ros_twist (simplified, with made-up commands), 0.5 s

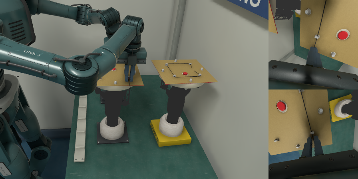R 509 -70 1051, -1 1 -100, 100 0 -1, 8. L 509 90 1055, 35 15 -93, -94 7 -34, 0. Base. Camera 379 -857 1505, 16 83 -54, 99 -15 7

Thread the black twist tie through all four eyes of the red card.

right_twist: {linear: {x: 0.001, y: 0.000, z: -0.007}, angular: {x: 0.00, y: 0.00, z: 0.00}}
right_gripper: {position: 0.000}
left_twist: {linear: {x: 0.000, y: 0.000, z: 0.000}, angular: {x: 0.00, y: 0.00, z: 0.00}}
left_gripper: {position: 0.000}
cmd_vel: {linear: {x: 0.000, y: 0.000}, angular: {z: 0.000}}
